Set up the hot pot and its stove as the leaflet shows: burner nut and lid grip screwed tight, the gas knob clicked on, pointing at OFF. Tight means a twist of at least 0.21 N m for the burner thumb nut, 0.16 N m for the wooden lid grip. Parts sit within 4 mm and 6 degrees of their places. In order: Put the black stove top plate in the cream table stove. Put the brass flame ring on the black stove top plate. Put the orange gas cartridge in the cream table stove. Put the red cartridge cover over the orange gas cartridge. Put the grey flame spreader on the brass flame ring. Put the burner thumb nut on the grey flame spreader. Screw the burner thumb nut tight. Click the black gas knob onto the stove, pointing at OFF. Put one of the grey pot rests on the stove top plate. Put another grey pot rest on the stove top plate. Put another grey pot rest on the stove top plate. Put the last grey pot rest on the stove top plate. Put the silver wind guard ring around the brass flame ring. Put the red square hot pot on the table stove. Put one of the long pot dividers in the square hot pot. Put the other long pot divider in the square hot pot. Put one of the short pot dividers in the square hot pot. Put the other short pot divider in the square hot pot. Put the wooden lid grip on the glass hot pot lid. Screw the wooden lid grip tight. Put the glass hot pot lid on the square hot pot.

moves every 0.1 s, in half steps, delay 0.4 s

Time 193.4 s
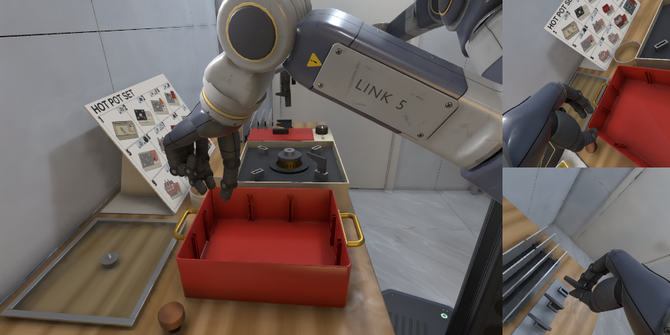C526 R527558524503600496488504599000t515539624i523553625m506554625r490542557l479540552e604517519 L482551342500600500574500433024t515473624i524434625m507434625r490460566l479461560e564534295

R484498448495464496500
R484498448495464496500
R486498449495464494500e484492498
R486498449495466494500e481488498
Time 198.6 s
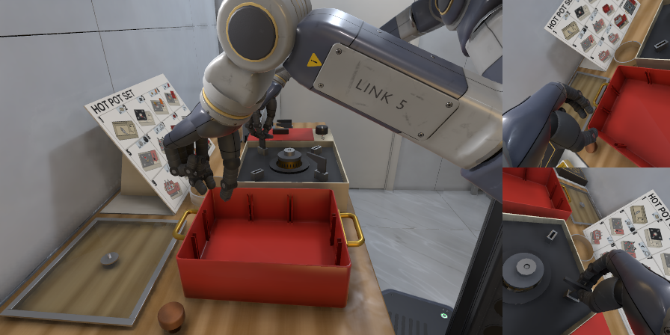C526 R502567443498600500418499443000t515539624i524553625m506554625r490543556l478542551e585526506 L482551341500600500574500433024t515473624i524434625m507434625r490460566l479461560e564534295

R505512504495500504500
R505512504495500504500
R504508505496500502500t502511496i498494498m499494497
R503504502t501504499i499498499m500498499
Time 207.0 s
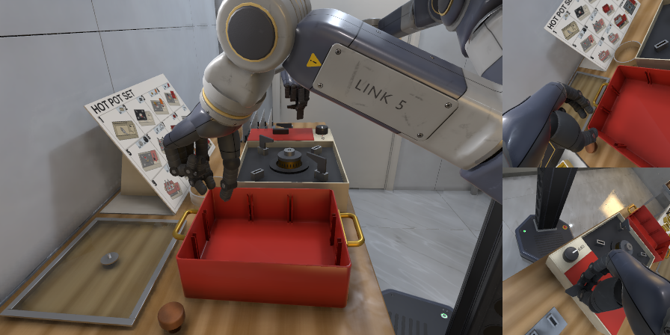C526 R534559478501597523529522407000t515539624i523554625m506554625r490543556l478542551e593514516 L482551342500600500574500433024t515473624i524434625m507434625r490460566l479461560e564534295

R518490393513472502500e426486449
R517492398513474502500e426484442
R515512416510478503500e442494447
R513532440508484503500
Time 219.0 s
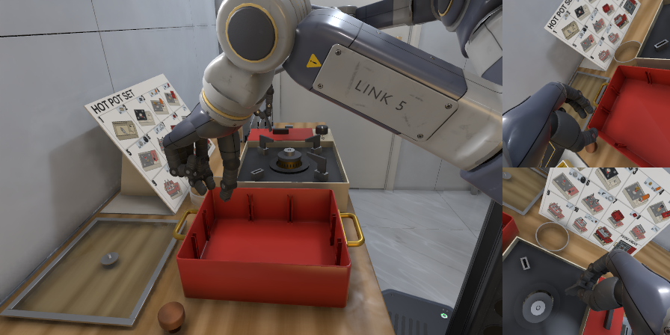C526 R503552437526595481409531528000t515540624i524554626m507555625r489543556l478541551e566503499 L482551341500600500574500433024t515473624i524434625m507434625r490460566l479461560e564534295

R487500450495534496500e470498450
R489502452494536498500e473502450
R490510453494534498500e477506450
R492536464497526498500e486518459
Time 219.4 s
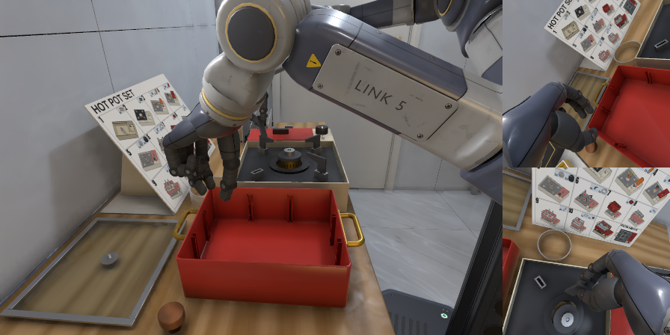C526 R499552423522592469423536553000t515539624i524554626m507555625r489543556l478541551e558503489 L482551341500600500574500433024t515473624i524434625m507434625r490460566l479461560e564534295

R495556476496518499500e493528472
R500552490
R503536500
R503518502
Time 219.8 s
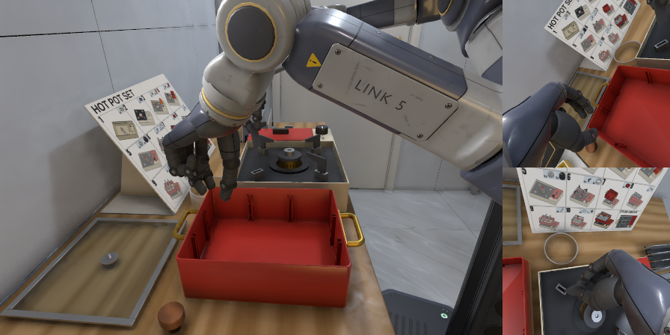C526 R496556414517591462436539567000t515540624i524554626m507555625r489543556l478541551e553504478 L482551341500600500574500433024t515473624i524434625m507434625r490460566l479461560e564534295

hold
hold
hold
hold
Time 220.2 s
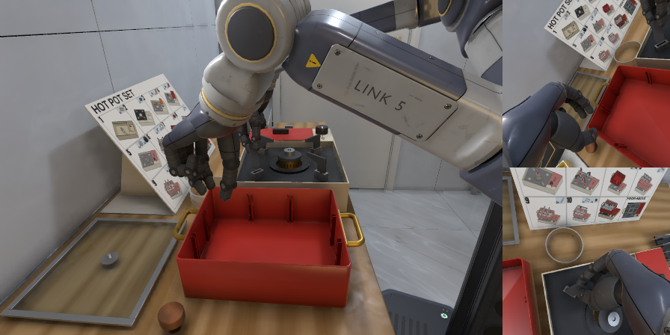C526 R496564413515591460439540568000t515540624i524554626m507555625r489543556l478541551e554509477 L482551341500600500574500433024t515473624i524434625m507434625r490460566l479461560e564534295

hold
R503498502
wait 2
R504498501
hold
R504500501503504500500
R504502501505510496500
R504502501505510496500
R503504502
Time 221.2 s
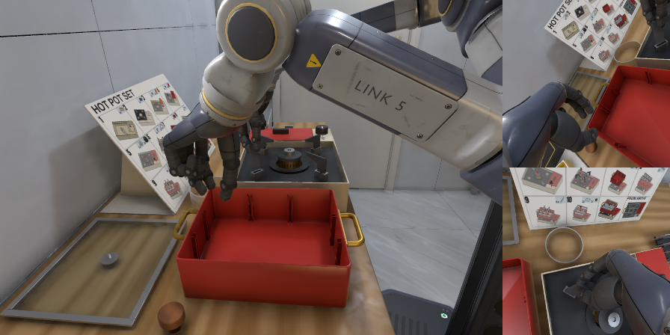C526 R496564413515591461439540569000t515540624i524554626m507555625r489543556l478541551e554509477 L482551341500600500574500433024t515473624i524434625m507434625r490460566l479461560e564534295

R503506502
R503506502
R503502502
R505500506
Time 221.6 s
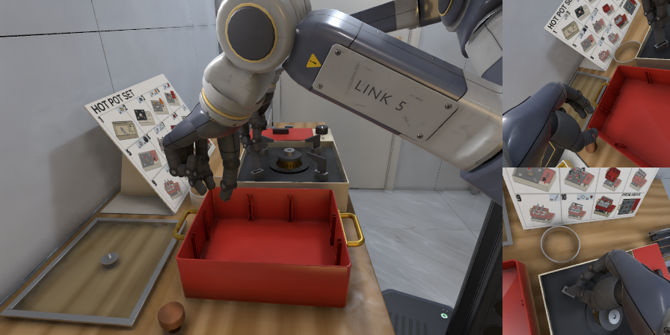C526 R496566413515592463444539573000t515540624i524554626m507555625r489543556l478541551e553509475 L482551341500600500574500433024t515473624i524434625m507434625r490460566l479461560e564534295

R508498503508500503500
R509498492521502508500
R509496482530504510500
R509498482533504512500e479474442
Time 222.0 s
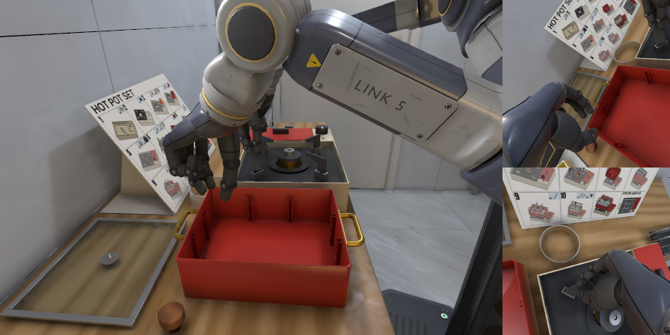C526 R497567414515592463444538573000t515540624i524554626m507555625r489543556l478541551e553510476 L482551341500600500574500433024t515473624i524434625m507434625r490460566l479461560e564534295

R509500482533502512500e483480440
R509504484532502511500e488492439
R508504489524500508500
hold
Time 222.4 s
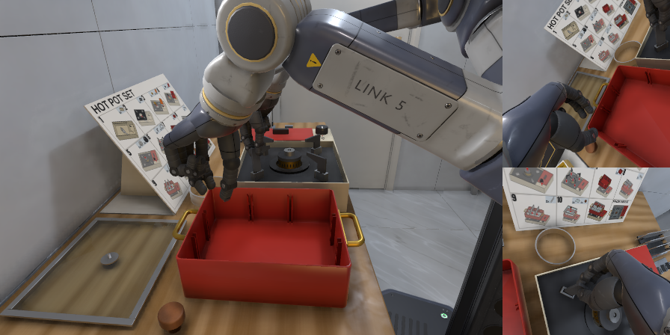C526 R498567411507598482443519580000t515540624i524554626m507555625r489543556l478541551e550506467 L482551341500600500574500433024t515473624i524434625m507434625r490460566l479461560e564534295

hold
R502498501500500500500
hold
hold
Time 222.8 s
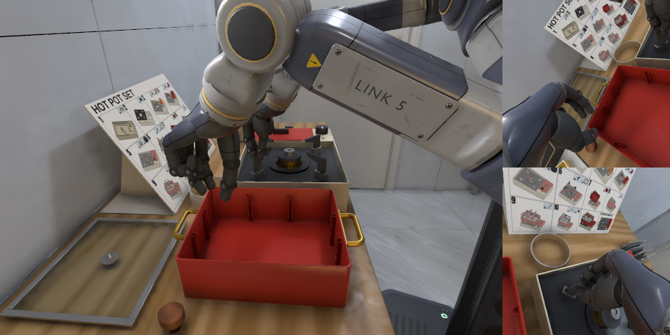C526 R499568409501600498443502582000t515539624i524554626m507555625r489543556l478541551e548505458 L482551341500600500574500433024t515473624i524434625m507434625r490460566l479461560e564534295

Lt500502501i500496501m500499501
Lt499516502i501480500m500488501r500501505l500500501
Lt499539498i500457494m499469499r498491529l500500515
Lt500554487i498450487m498453492r496457548l497481540
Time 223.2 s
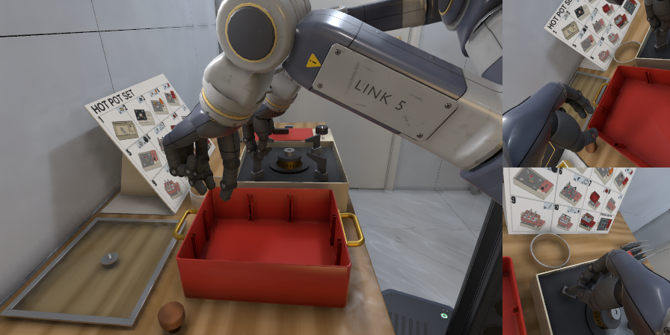C526 R498568409502600498443502582000t515539624i524554626m507555625r489543556l478541551e548505457 L482551341500600500574500433024t515473624i524434625m507434625r490460566l479461560e564534295

Lt500548482i496459484m498451484r494419536l492439540
Lt499528484i497478488m498467486r496424514l490419513
Lt500511491i499488492m499484491r502451494l492432485
Lt501504496m499492495r503480491l499470483
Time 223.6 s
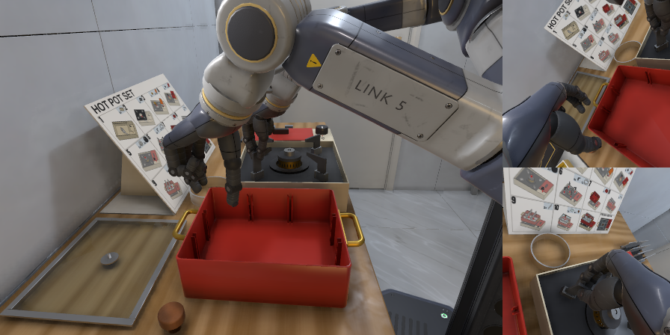C526 R498568409502600498443502582000t515539624i524554626m507555625r489543556l478541551e548505457 L482551341500600500574500433096t515517621i523388618m505397623r487440606l478456588e564534295

Lt501502498r502490494l500491491
R504502501502500501500 Li500499499l501496496
R504508498506500502500 Lm500499499r500497498l499497496
R504512495506500502500
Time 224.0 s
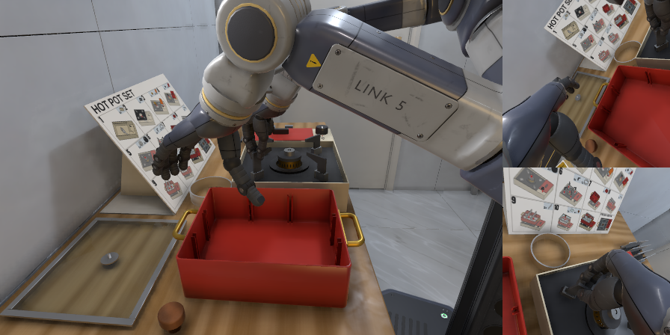C526 R498568409502600498443502582000t515539624i524554626m507555625r489543556l478541551e548505457 L482551341500600500574500433096t515536607i521371608m504371610r487373607l469378587e564534295

R504510498503500502500
R504506498503500502500t501509497i499495498m499496498
R503502500t501500500i500499500m500499500
Rt500498500i500502500m500502500
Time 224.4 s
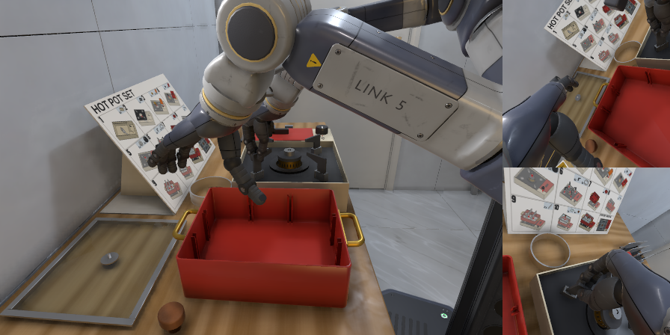C526 R499570409500600502443499582000t515539624i524554626m507555625r489543556l478541551e548505455 L482551341500600500574500433096t515536607i521370607m504370608r487369604l469375584e564534295

Rt500497500i500503500m500503500
Rt500497500i500504500m500504500
Rt500494500i500507500m500506500r500499502l500500501
Rr501497503l501499504
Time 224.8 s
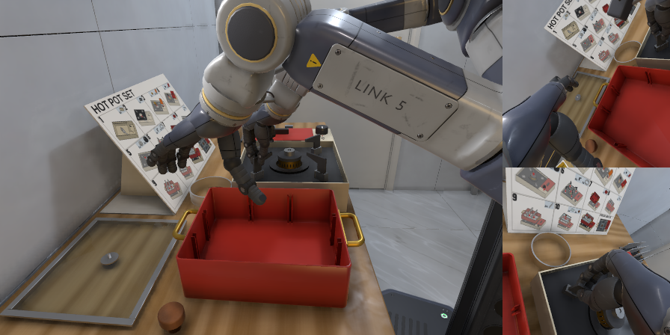C526 R499570409500600503443497582004t516537625i524555626m507556625r489543556l478541551e548506454 L482551341500600500574500433096t515536607i521370607m504370608r487369604l469375583e564534295

Rr500498506l500499503
Rr500499504l501498505
Rr500500503l500500503
R504486501m499500500r500501504l500500503 L502500511500502500500t500493506i500509507m500509507r500508507l502506508
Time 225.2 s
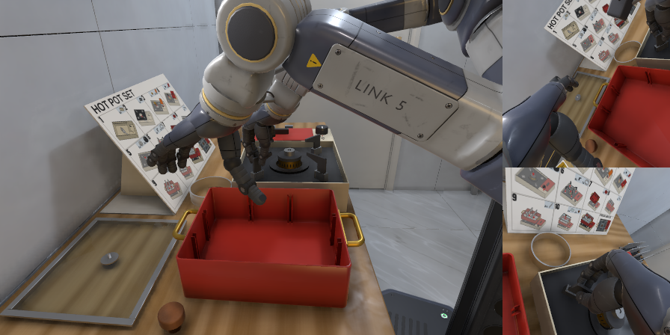C526 R499570409500600503443497582014t515532625i524561626m507562625r490541557l478541552e548506454 L482551341500600500574500433096t515536607i521370607m504370608r487369604l469375583e564534295

R503466502l500500502 L498506529500508500500t500490508i500506505m500505504r500506506l502505506
R511454518500498500500r500500502 L492512554500514500500t500494505i500503502m500502501r500506505
R524452548498492499500r500500502l501500501e503472565 L487516578500520500500t500501499i500502502m500502502r500503502l501502502
R535462574498486499500l501500501e511474591 L485518594499524502500t500501500i500504504m500505504r500506504l501503503
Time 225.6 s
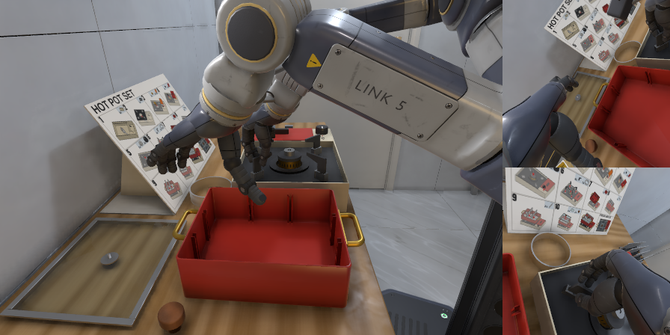C526 R499569409500600503443497582017t515531625i524563626m507563625r490540562l478540557e548505454 L482551342500600500574500433096t515536607i521372608m504371610r487370605l469376584e563534295

R544480591500484500500r500500501e525482609 L483520602500528503500t500499501i500504504m500504504
R547490598500482500500e537490610 L483522602502528501500t500497502i500505504m500505504
R547490598500482500500l500499501e548490609 L483522602500528500500t500497502i500503502
R548490596498482499500e561486608 L481522601500528500500t500497502
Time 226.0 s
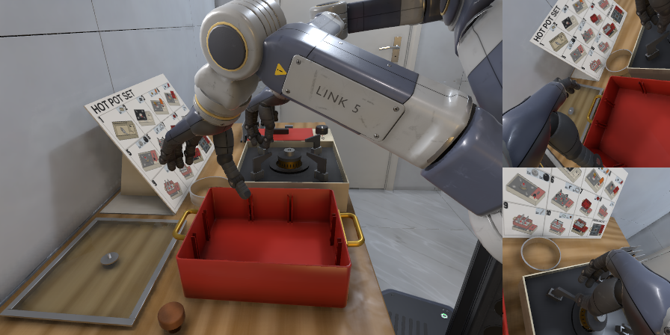C526 R503560418500600502438498578017t515531625i524563626m506563625r490541566l478540559e549500468 L479555358500600500564500423096t515531612i521377613m504376614r487377611l472383592e553534299

R548492596500482497500e572484604 L481522601502526501500
R548492596501482498500e582484597 L483522602502526501500t500498501i500502500m500501500
R548492596500482500500e596482592 L484522601500528503500t500492504i500506503m500504501
R547492598500482500500e611478589 L484524601500528503500t500499501i500500499m500501500
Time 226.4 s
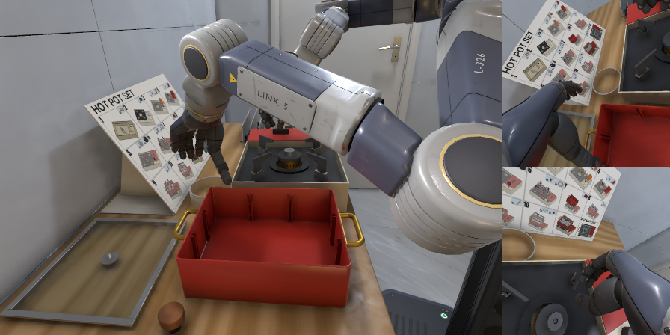C526 R513558440499600502428498569017t515531625i524563626m506563625r490541566l478539560e560497493 L474560381501600500545499411096t515527615i521382617m504381618r487381614l472385594e537533307

R547490598500482500500e624476578 L483528600502526501500i500498499m500499500
R547490598498482499500e635474564 L485542579502522501500t500503498
R547492598498482499500e641472549 L492564544502512501500
R548492596500482500500e644478531 L500568517502504501500
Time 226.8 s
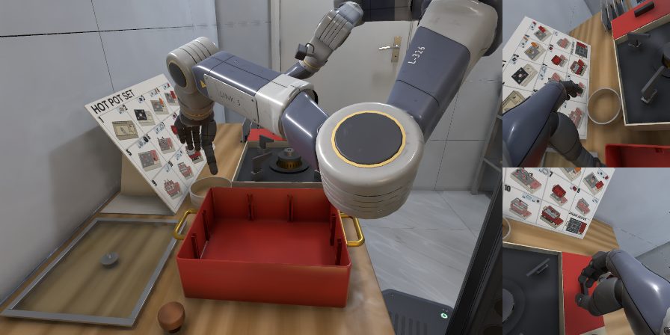C526 R523556461499600502419498558017t515531625i524563626m506563625r490541566l478539560e582493514 L470566404500600499525499403096t515521618i521386618m504384619r487381614l472385594e522531320

R548490596500482500500e640474513 L503550502
R548490596500482500500e634470498 L502528497
R545490596500482500500e620466487 L500508497
R545494596498482499500e601466479
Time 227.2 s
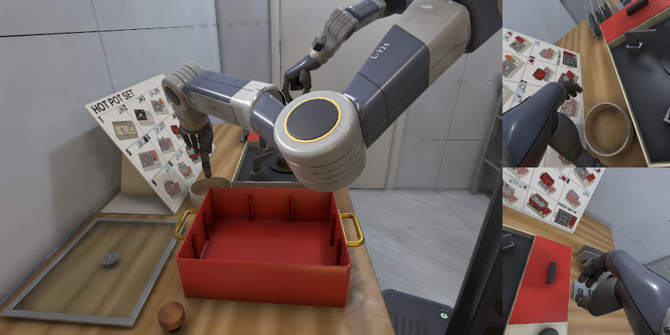C526 R534555486500600501410499544017t515531625i524563626m506563625r490541566l478539560e613487525 L468580416500600500514500401096t515524616i521382617m504382618r487381614l472385594e518533331

R545492596500482500500e583466473 L501500498
R543490590500484500500
R538490576500486500500
R528494556502488501500
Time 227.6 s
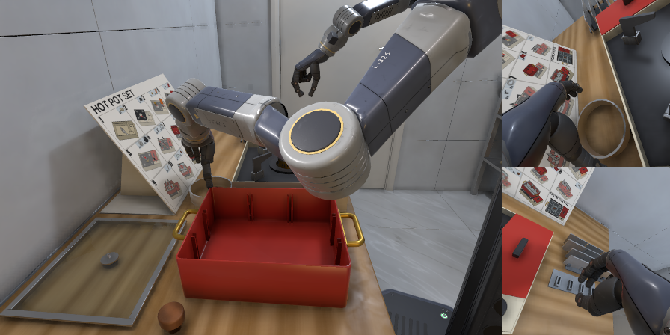C526 R543553505500600500405500533017t515531625i524563626m506563625r490541566l478539560e640480522 L468582416500600500514500401096t515524616i521382617m504382618r487381614l472385594e519535331

R518496533500492500500
R510498517e506504499
Re497494500
hold
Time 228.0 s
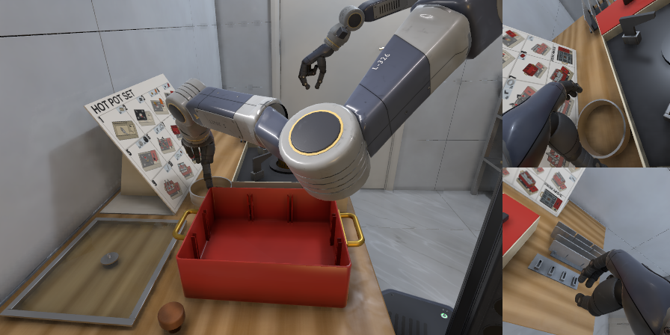C526 R551551523499600500402499522017t515531625i524563626m506563625r490541566l478539560e653478518 L468582416500600500514500401096t515524616i521382617m504382618r487381614l472385594e519535331

hold
hold
hold
hold
